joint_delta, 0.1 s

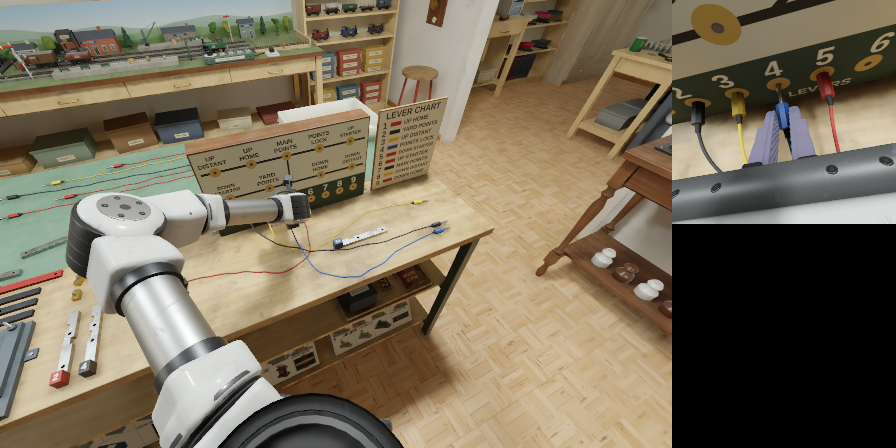R joints -38 101 121 96 137 50 -99, 910 3 59, 70 14 -71, 21 -98 1, 14. Torso joints 690. Base. Head -12 45. Camera 249 -17 664, 69 -15 -71, -21 -98 0

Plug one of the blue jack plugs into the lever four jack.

R503498501493498499503486 B500500500
